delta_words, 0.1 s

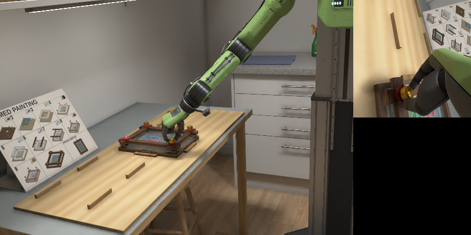R -60 567 1526, -12 93 36, -95 0 -32, 8, tips 14 31 124, 16 64 124, 7 43 69, -10 40 61. Base. Camera 648, -2 30 95, 100 7 0

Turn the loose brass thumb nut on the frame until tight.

R left 2 up 1 tipnear 6 cw 25 tipright 1 close 8t503516495i502488497m500500497r500501497 B500500500
